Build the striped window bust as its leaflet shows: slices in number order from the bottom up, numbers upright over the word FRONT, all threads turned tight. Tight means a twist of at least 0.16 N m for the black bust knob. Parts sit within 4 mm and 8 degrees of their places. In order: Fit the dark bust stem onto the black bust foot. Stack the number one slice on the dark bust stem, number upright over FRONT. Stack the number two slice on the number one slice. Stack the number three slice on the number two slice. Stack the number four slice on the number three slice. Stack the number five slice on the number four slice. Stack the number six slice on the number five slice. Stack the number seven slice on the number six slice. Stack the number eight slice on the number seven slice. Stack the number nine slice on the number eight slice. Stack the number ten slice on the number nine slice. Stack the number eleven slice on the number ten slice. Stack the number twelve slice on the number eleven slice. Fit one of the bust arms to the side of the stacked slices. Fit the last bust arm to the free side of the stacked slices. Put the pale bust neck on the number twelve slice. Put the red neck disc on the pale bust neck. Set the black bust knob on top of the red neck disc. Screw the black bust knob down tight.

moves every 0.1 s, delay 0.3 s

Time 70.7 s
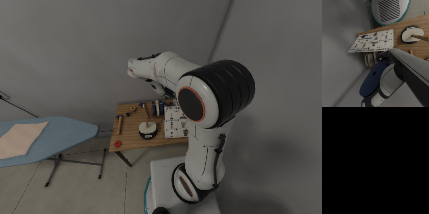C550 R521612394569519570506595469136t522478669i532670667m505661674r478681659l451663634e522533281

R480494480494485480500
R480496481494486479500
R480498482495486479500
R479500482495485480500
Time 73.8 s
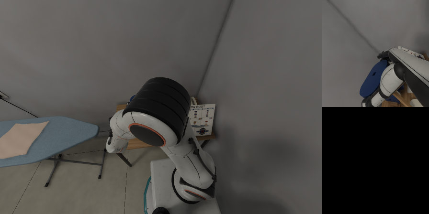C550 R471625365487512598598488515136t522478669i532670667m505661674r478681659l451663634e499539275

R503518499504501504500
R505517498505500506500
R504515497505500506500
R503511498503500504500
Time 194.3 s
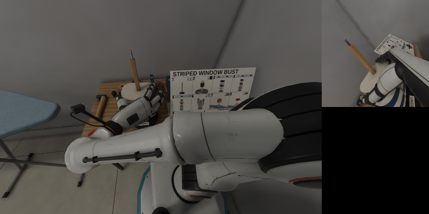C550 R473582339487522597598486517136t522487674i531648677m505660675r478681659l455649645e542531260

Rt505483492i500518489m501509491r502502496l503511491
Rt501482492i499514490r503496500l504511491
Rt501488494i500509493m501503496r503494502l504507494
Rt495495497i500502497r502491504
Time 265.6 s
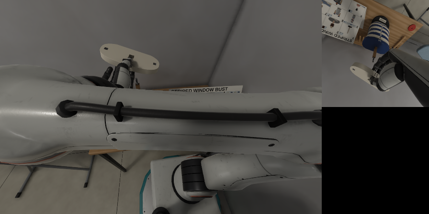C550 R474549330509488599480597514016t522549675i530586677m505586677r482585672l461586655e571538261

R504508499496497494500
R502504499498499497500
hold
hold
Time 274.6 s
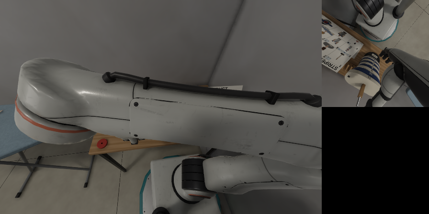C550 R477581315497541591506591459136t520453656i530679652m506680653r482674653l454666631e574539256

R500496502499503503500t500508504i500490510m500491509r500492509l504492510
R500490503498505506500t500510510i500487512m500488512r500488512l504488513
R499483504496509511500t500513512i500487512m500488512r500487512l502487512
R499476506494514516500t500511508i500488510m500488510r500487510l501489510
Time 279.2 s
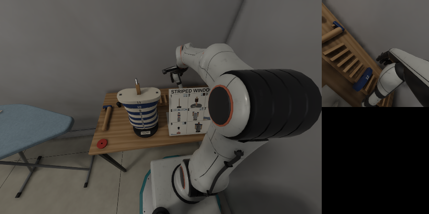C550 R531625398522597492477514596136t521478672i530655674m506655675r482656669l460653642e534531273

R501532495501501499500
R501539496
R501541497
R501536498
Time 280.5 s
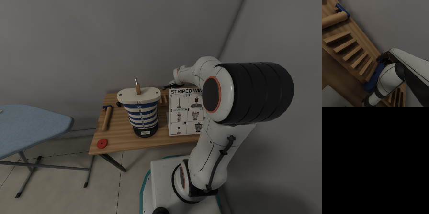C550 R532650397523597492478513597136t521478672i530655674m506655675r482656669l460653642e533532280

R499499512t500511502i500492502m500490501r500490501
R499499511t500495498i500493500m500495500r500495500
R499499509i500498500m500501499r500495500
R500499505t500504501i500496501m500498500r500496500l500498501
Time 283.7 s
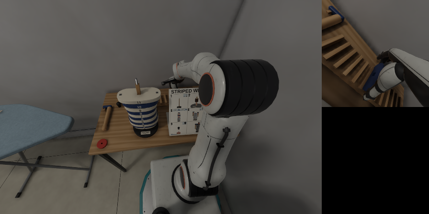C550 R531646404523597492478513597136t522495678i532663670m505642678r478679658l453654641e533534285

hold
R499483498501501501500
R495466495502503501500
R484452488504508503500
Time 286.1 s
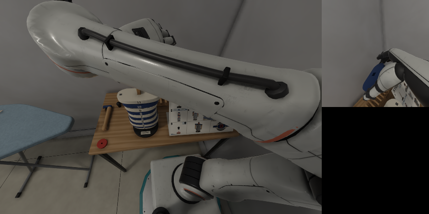C550 R482544356485562577586470542136t522495678i531663670m505642678r478679658l453654641e559534250

R492538455518506514500
R495535466514505510500
R496524479508503506500
R498513490503502503500
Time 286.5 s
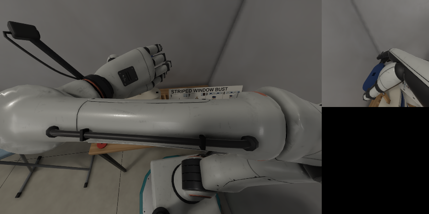C550 R477548335483534593595481524136t522495678i531663670m505642678r478679658l453654641e561534258

R500506496
hold
hold
hold
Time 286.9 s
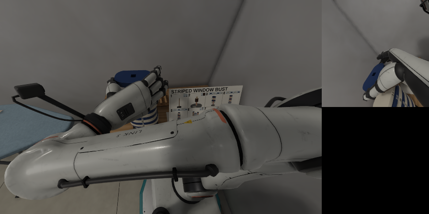C550 R475556327485521597598487518136t522495678i531663670m505642678r478679658l453654641e555533262

hold
hold
R501499501
hold
R502500501
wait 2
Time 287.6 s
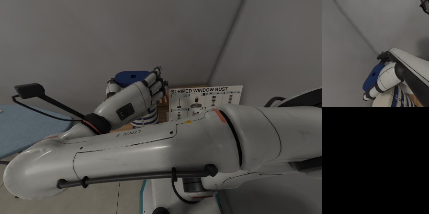C550 R475556327485521597598487518136t522495678i531663670m505642678r478679658l453654641e555532262

Ri501502499r500501501l502505496
Rr499507496l499508494
Rr499508495l497506495
Rr499508495l496506495
Rl497505495
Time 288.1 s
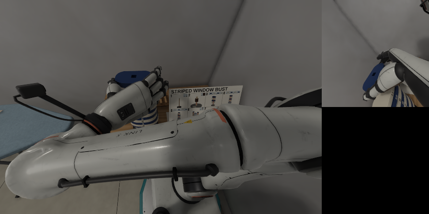C550 R475557327485521597598487518136t522495678i532664670m505642678r478679658l453655640e555533262

Rr500504498l498506494
Rr500504498l498505495
Rr500504498l498506493
hold
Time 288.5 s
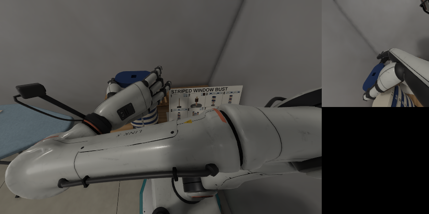C550 R475557327485521597598487518136t522495678i532665669m505642678r477689652l450664633e555533262

hold
R500499508
R499500517
R498502525
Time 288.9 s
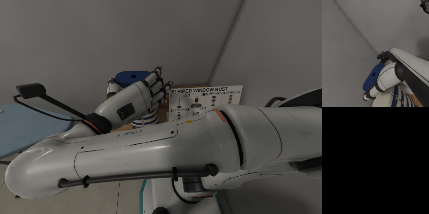C550 R475557327485521597598487518136t522495678i532665669m505643678r477694650l447671625e555533262

R497503528499499500500
R499506519
R501509506
R501510500
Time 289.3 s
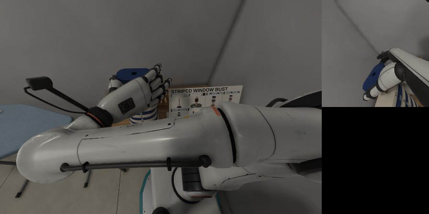C550 R475557334486521597598487517136t522495678i532665669m505643678r477694650l447672624e554532260

R500508500
R501506500
R501503500
R501501500
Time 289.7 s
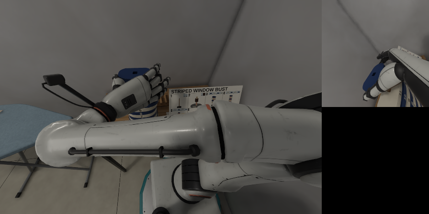C550 R474561339485522596597487518136t522495678i532665669m505643678r477694650l447672624e552532259

hold
hold
R502504499501500502500
R503508498503500504500
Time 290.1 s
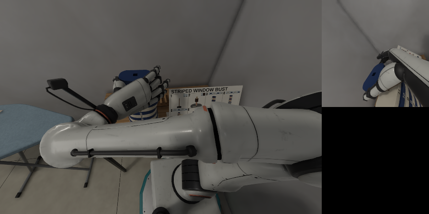C550 R474562339485522596597487518136t522495678i532665669m505643678r477694650l447672624e552532259

R504513498505500506500
R504514498506500506500
R503511499504500504500
R501507500
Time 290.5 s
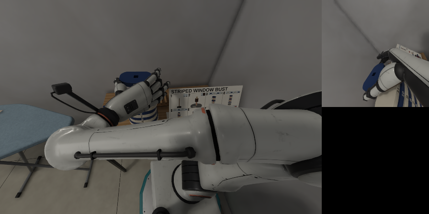C550 R475565338484518597598490518136t522495678i532665669m505643678r477694650l447672624e552532259

R498504502
R496502504499500499500
R497501504497500497500
R499501503495500495500
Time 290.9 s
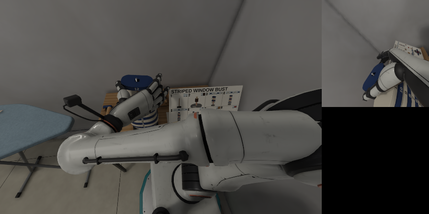C550 R475569338483512598598495518136t523495678i532665669m505643678r477694650l447672624e550532260

R500501502495500494500
R501502502495500494500
hold
hold
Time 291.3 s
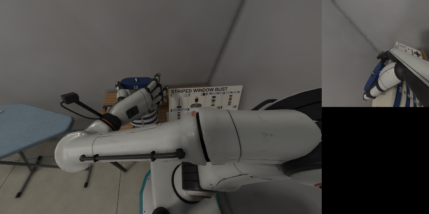C550 R474570339484518597598490518136t523496678i532665669m506644677r477694650l447672624e549531260

R501514501502501501500
R501525500504501503500
R501528500504502503500
R501523500502501502500
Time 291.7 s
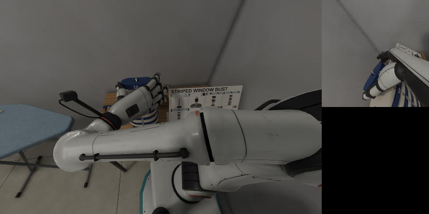C550 R474570339483521596597488520136t525496678i532665669m506644677r477694650l447672624e550532260

R501515501
R501508501
hold
R501501501
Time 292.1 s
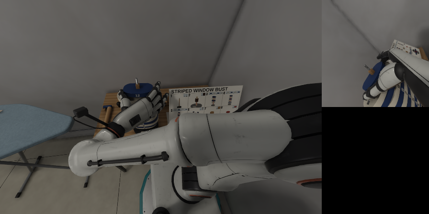C550 R474581338484515598598490518136t523496678i532665669m505644677r477694650l447672624e544531260

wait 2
Rt503485496m500510499r499504497l499503496
Rt505482495m500514497
Rt506484495m500514497
R501500500t501493498m500514496l500501500
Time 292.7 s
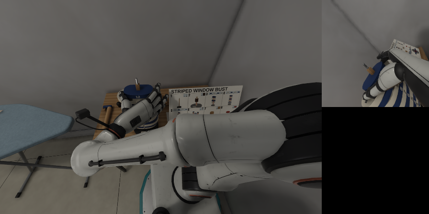C550 R474582338484516597598490518136t523496678i532665669m506644677r477694650l447672624e543531260

Rt495498500m500513497
Rt493500500m500508499
hold
Rt496498499m500502501
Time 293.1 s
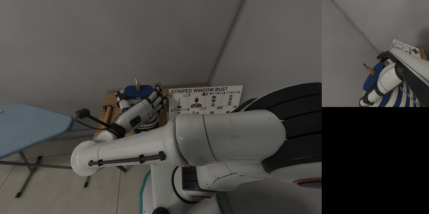C550 R474582338484516597598490518136t529479673i532665669m506660674r476698647l446675620e543531260

Rt496494498m500503501
Rt499491496m500503500
Rt500491496m500504499
Rt501494497
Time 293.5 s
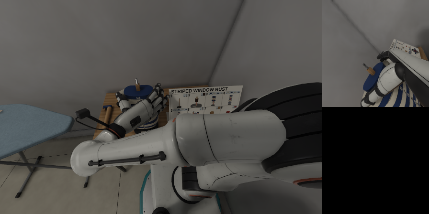C550 R474582338484516597598490518136t523479673i532665669m506668673r476698647l446675621e543531260

R501499499t504498499m500502500
R500492495t505499500
R499484489501500500500t502500500
R497475480501500499500t495501500
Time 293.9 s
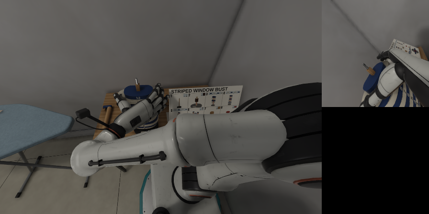C550 R474582338484516597598490518136t524469669i532665669m506673673r476698647l446675621e543531260

R494468474501499498500t492501500
R491465474503497497500
R490467478504495496500t497500500
R492475484504496496500
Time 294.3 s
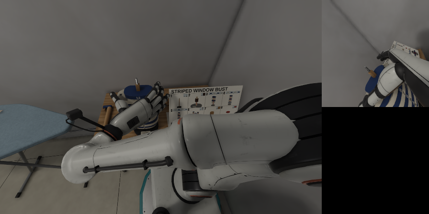C550 R473576333484516597598489518136t526469669i532665669m506674673r476698647l446675621e546531261

R495483491503497497500t499500500
R497492496
R500496499
R500498500
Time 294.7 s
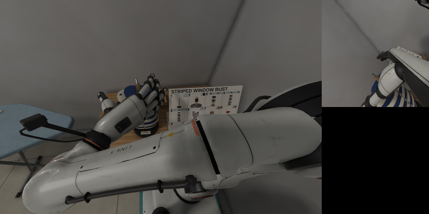C550 R469562323479515597596483523136t519469669i532665669m506674673r476698647l446675621e549531263

R501500500501500500500
R501500500
hold
hold
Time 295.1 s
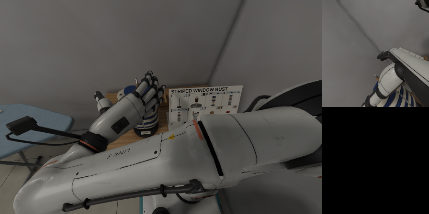C550 R468560322478514597595481524136t519470669i532665669m506674673r476698647l446675621e549531263

Rt501502501i500498502m500499501r500498502
Rt501506503i500492505m501492503r501470517l501491509
Rt502511505i501491505m502484504r505399517l511440527
Rt502512505i501486506m503480503r509369466l522392500
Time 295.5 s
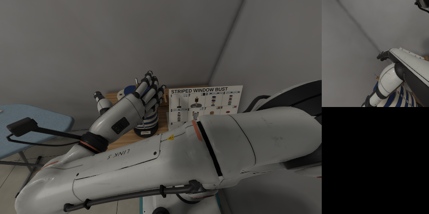C550 R468560322478513597595481524136t519470669i532665669m506674673r476698647l446675621e549531263

Rm502485502r508404429l520401457
Rm501492500r504466437l509448444
Rm500497500
Rr500500493l501499487
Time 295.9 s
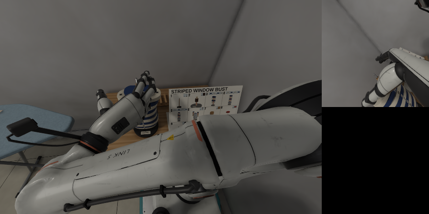C550 R468560322478513597595481524136t521482674i533652676m508654677r484570640l466582637e549531263

Rr500500497
R501498501l500501496
R501494501l501500498e500494500
R501488500e500488500
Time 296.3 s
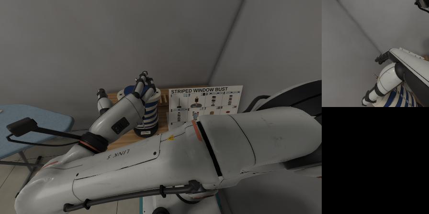C550 R468560322478513597595481524136t521484675i533649677m509650677r485557595l469555588e549531263

R501485500e500483500
R501481500e500481500
R501477501e501479500
R501474500e502479500
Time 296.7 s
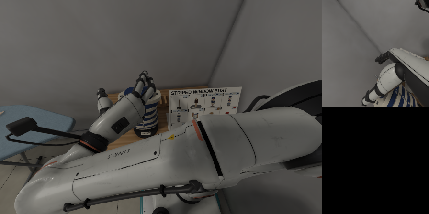C550 R468560322478513597595481524136t521484675i533649677m509649677r486557594l470556585e549532263

R501475500e501480500
R501478500e501480500
R501481501e500480500
R501480501e500479500
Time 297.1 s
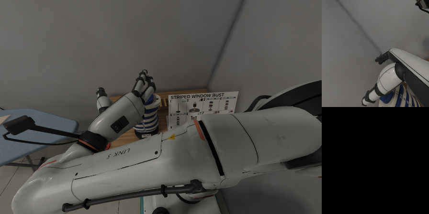C550 R468559322478513597595481524136t521484675i533649677m509649677r486557594l470555585e550533263

R501479500e500479500
R501480500e500479500
R501479501e500480500
R501479501e500480500
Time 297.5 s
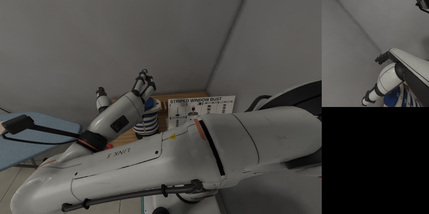C550 R468558322478513597595481524136t521484675i533649677m509649677r486557594l470555585e550533263

R501479500e501480500
R501480500e500480500
R501480501e500480500
R501481501e500480500
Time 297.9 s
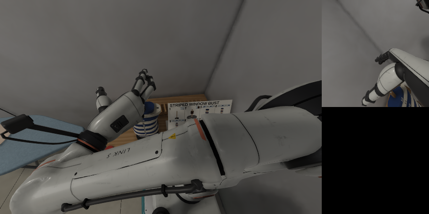C550 R468558322478513597595481524136t521484675i533649677m509649677r486557594l470555585e550533263

R501480500e500480500
R501480500e500480500
R502480500e501480500
R502481501e500480500
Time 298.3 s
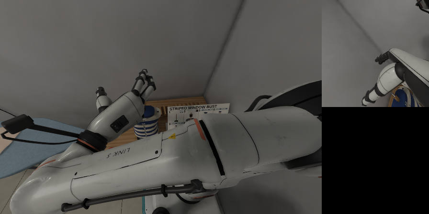C550 R468558322478513597595481524136t521484675i533649677m509649677r486557594l470555585e550533263

R501479501e500480500
R501479501e500480500
R501480500e500480500
R501481500e500480500
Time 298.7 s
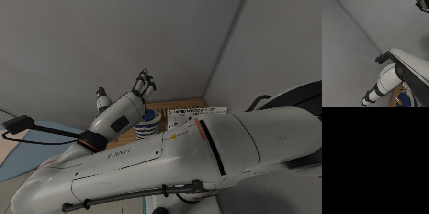C550 R468559322478513597595481524136t521484675i533649677m509649677r486557594l470555585e550533263

R501480500e500480500
R501480501e500480500
R501479501e500480500
R501482500e500480500
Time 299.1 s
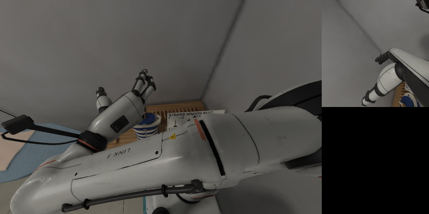C550 R468558322478513597595481524136t521484675i533649677m509649677r486557594l470555585e550533263

R501485500e499480500
R501489501e498483500
R502494501e499491500
hold
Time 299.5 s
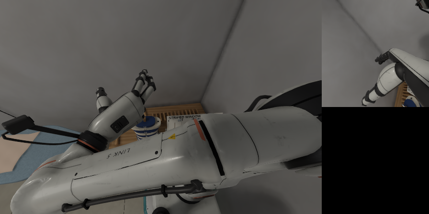C550 R468559322478513597595481524136t521484675i533649677m509649677r486557594l470555585e550533263

R501499500
hold
hold
hold
B500502500
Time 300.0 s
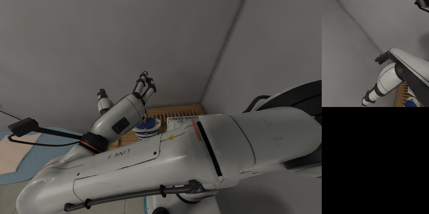C550 R468560322478513597595481524136t521484675i533649677m509649677r486557594l470555585e549531263

B498507500
B496515500
B494524500
B492533500
B490541500
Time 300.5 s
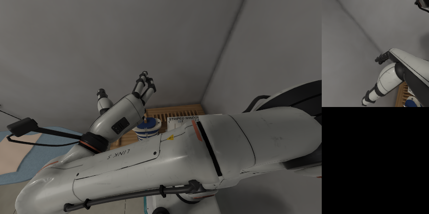C550 R468560322478513597595481524136t521484675i533649677m509649677r486557594l470555585e550532263

B489548500
B488554500
B486558500
B485562500
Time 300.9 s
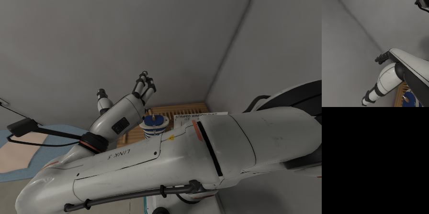C550 R468560322478513597595481524136t521484675i533649677m509649677r486557594l470555585e552532264

B484566499
B484567499
B484567500
B484568500
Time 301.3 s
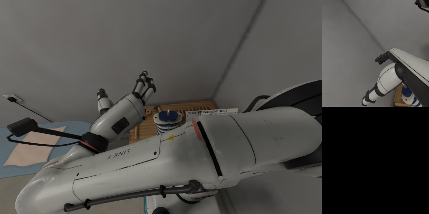C550 R468560322478513597595481524136t521484675i533649677m509649677r486557594l470555585e553531264

B484566500
B485562500
B486558500
B487554500
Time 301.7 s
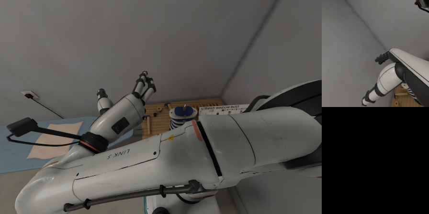C550 R468560322478513597595481524136t521484675i533648677m509649677r486557594l470555585e553531264

B489548500
B491541500
B492533500
B494525500
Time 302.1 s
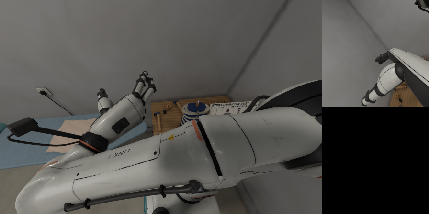C550 R468560322478513597595481524136t521484675i533648677m509649677r486557594l470555585e552531264

B496517500
B498508500
hold
hold
